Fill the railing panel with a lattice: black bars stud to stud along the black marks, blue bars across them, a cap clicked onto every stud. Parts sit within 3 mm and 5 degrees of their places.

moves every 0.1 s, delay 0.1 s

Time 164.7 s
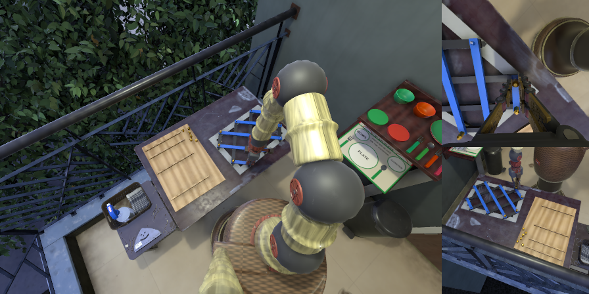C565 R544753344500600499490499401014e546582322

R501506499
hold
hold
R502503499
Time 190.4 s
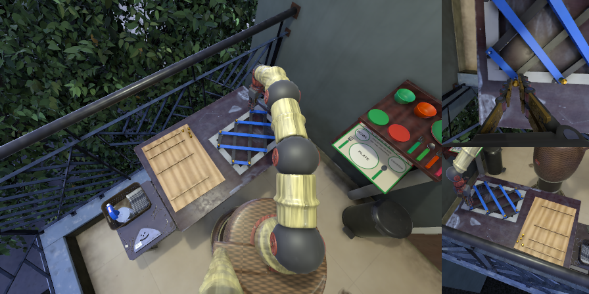C565 R554751437500600499428499431014e553624348

R500500498
hold
hold
R501501499
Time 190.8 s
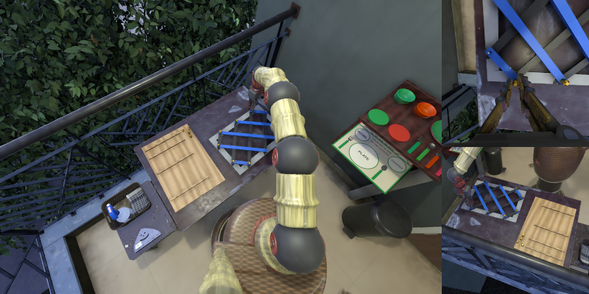C565 R554752437500600500428500431014e553624348

R501504499
R501505498
R501503498
hold
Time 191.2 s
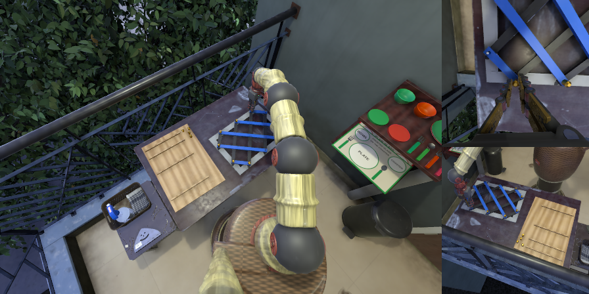C565 R555754437500600499428500431014e553626348

hold
R501498499
hold
hold
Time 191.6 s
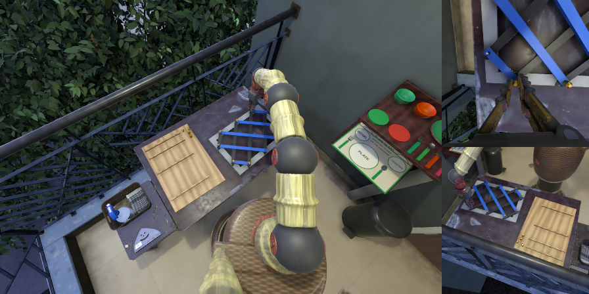C565 R555755437500600499428500431014e553627348

hold
R500502498
R500507498
R500509499
R501509498
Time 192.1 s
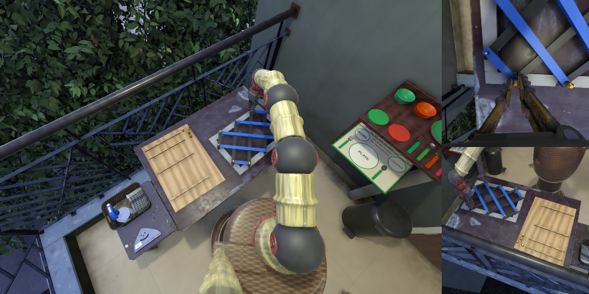C565 R555756437500600500428500431014e553629349

R501510498
hold
R501505498
R501501498
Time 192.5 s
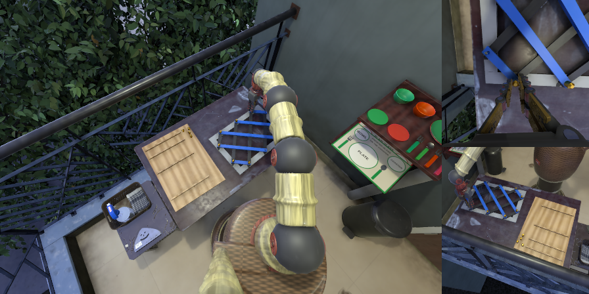C565 R555756439500600500428500431014e553630351

R501499498
R501498498
hold
R500497498
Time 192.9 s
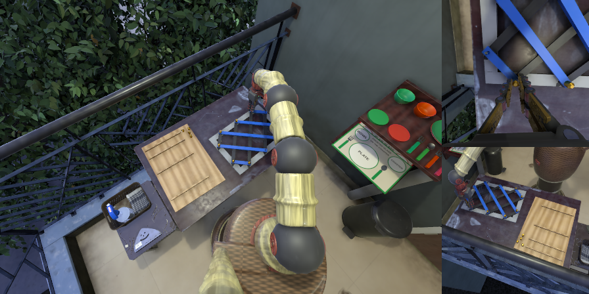C565 R555756437500600499428499431014e553628349

hold
hold
hold
R501498498
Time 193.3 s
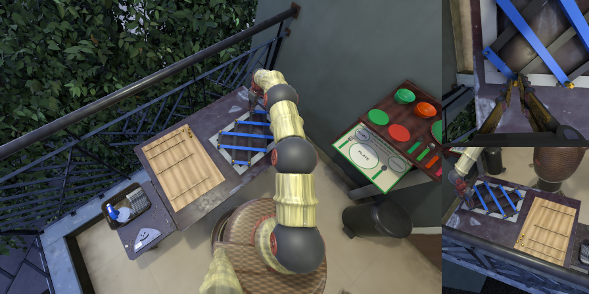C565 R555756437500600500428500431014e553628348

hold
R501498498
R501498498
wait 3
R501497498
hold
hold
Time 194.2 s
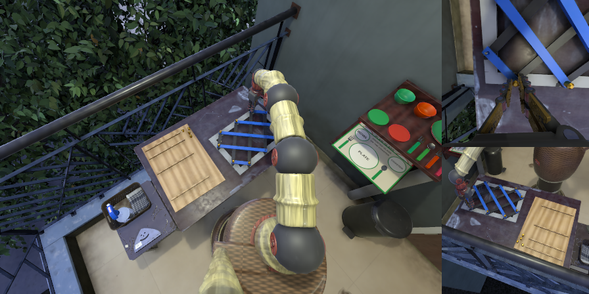C565 R555756436500600500428500431014e553627348

hold
R501498498500499500510
R501498498500499500508
hold
hold
